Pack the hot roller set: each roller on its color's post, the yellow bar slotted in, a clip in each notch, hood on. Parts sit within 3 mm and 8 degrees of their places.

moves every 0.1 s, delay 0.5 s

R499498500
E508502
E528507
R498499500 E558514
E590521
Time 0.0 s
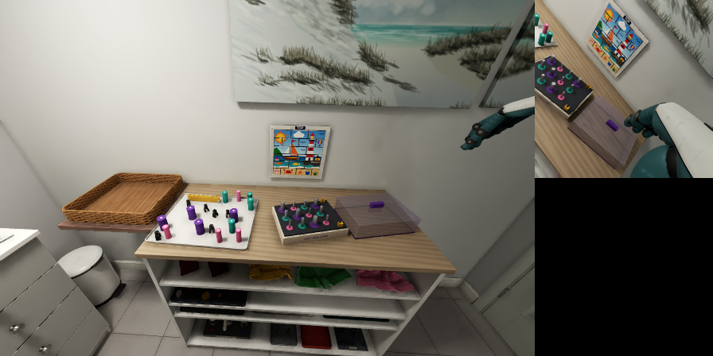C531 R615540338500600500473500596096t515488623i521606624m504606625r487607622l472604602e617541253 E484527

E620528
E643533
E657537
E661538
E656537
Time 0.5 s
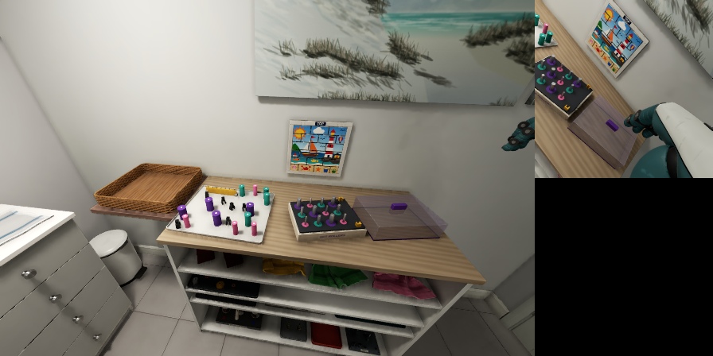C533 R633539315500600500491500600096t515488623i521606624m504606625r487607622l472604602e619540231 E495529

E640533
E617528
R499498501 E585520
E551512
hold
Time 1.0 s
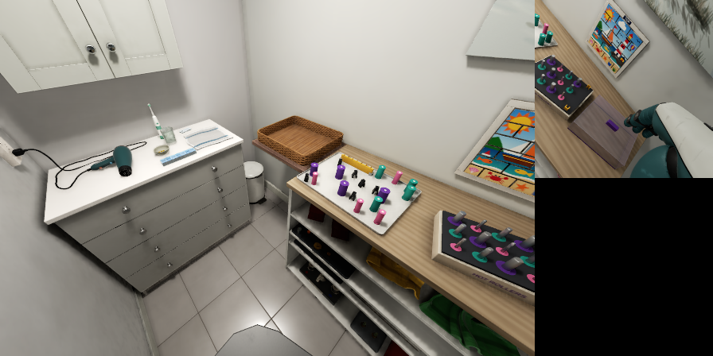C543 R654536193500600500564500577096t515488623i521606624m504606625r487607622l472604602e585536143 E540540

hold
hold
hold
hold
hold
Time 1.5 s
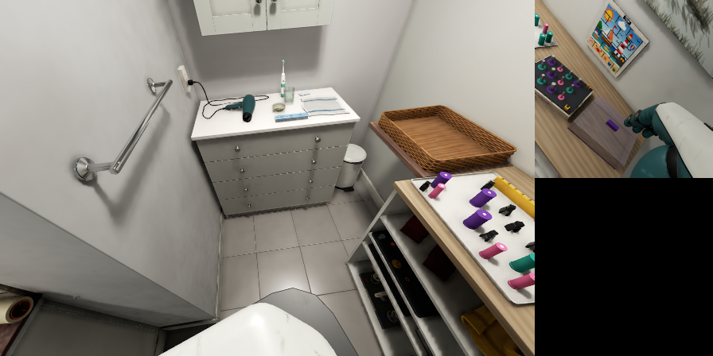C548 R624534130500600500591500542096t515488623i521606624m504606625r487607622l472604602e540534114 E565546

hold
R499493501e500496500
R499484501e499486499
R498474501e497474499
R499469501e494465500
R500469502e493460502
R501470502e494462503
R502474502e498471501
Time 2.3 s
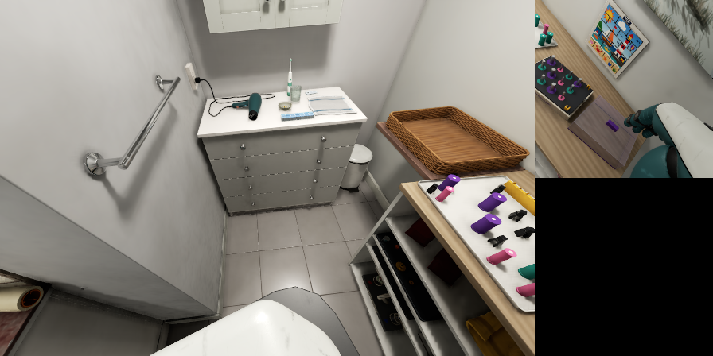C548 R623533129500600500591500541096t515488623i521606624m504606625r487607622l472604602e539533114 E566546

R502480502e504484497
R502487501e506496496
Re506503497
R501499502
hold
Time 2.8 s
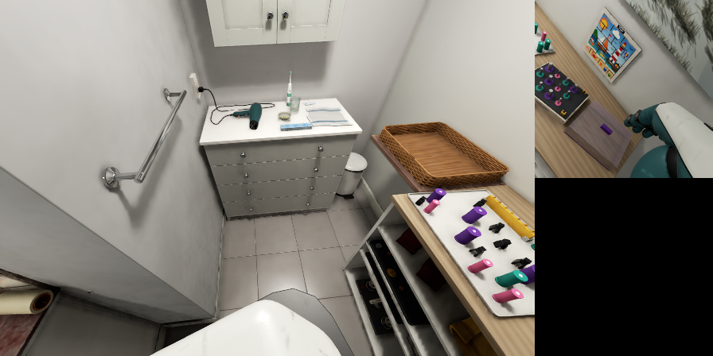C547 R627533130500600500591500541096t515488623i521606624m504606625r487607622l472604602e539529116 E566546

hold
hold
hold
B502504500
B506512499
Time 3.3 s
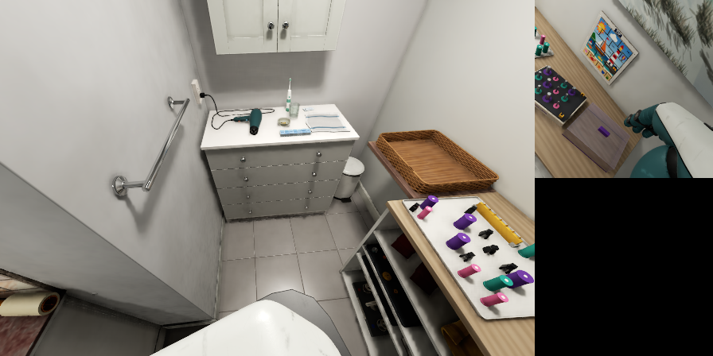C547 R628535131500600500591500541096t515488623i521606624m504606625r487607622l472604602e541532116 E566546

R500498504 B511521498
B516530498
B519538498
B523545497
B526552497
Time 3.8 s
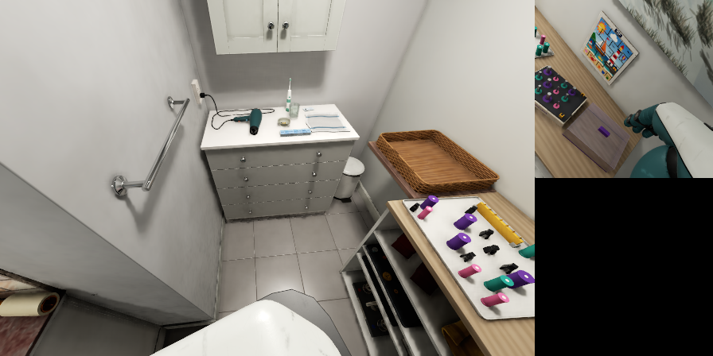C547 R628535131500600501591500541096t515488623i521606624m504606625r487607622l472604602e541532118 E566546

B529556496
B530559496
B532562496
B533564496
B533564496
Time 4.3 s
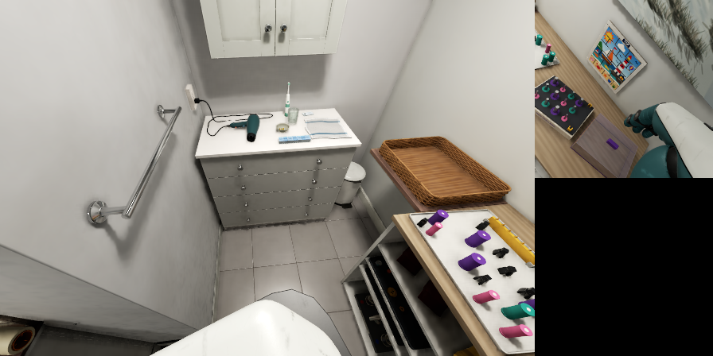C547 R628535131500600500591500541096t515488623i521606624m504606625r487607622l472604602e541532117 E566546

B532563496
B531561496
B530558496
B527553496
B524546497
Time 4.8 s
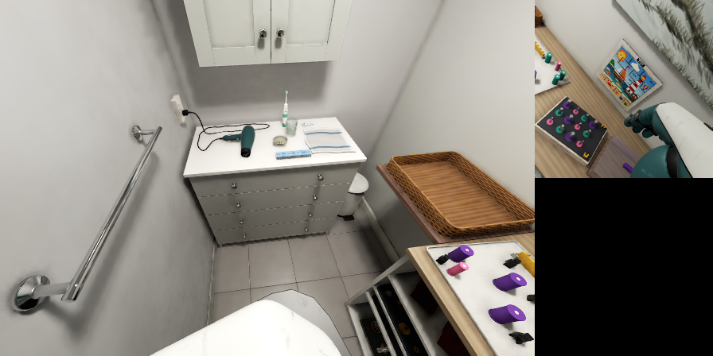C547 R628535131500600500591500541096t515488623i521606624m504606625r487607622l472604602e541532116 E566546

B521540497
B517532498
B512523499
B507515499
hold
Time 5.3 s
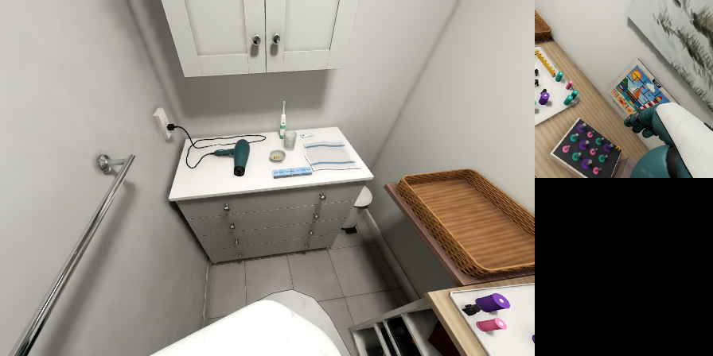C547 R628535130500600500591500541096t515488623i521606624m504606625r487607622l472604602e541532114 E566546

hold
hold
hold
hold
hold
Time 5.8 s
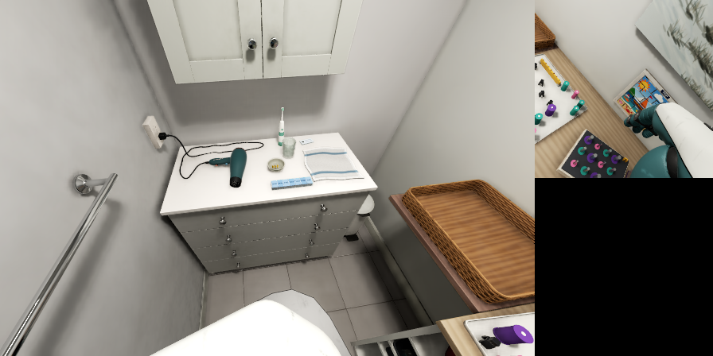C547 R628535129500600500591500541096t515488623i521606624m504606625r487607622l472604602e541532114 E566546

hold
hold
hold
R500499501 E498500
E486500
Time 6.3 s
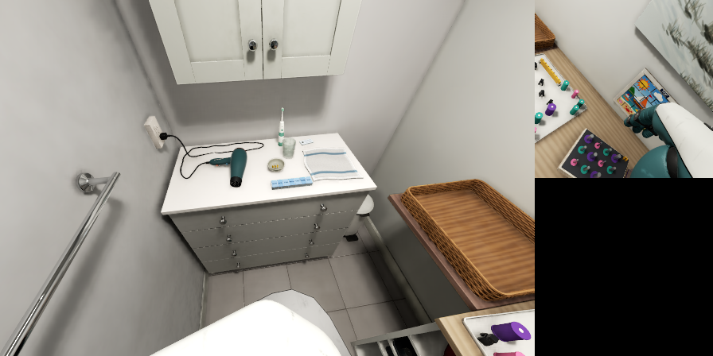C547 R628535131500600500591500541096t515488623i521606624m504606625r487607622l472604602e541532116 E566546

E464500
E434500
E402500
E374500
E352500
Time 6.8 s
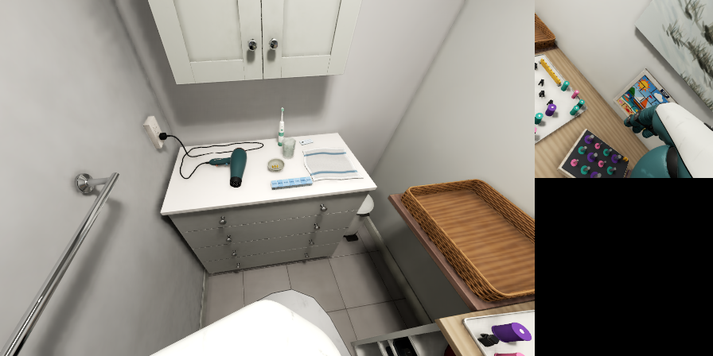C547 R629535132500600500591500542096t515488623i521606624m504606625r487607622l472604602e542532116 E565546

E337500
E331500
E333500
E344500
E362500
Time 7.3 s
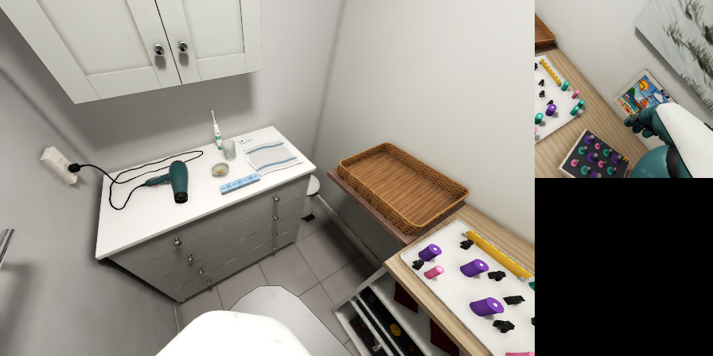C547 R659535207500600500560500580096t515488623i521606624m504606625r487607622l472604602e591532152 E537546

E386500
E417500
E450500
hold
hold
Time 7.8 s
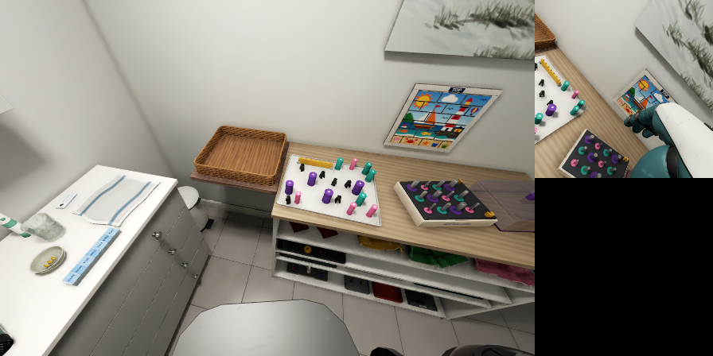C548 R621535337500600500480500598096t515488623i521606624m504606625r487607622l472604602e617532249 E488546

hold
hold
hold
hold
hold
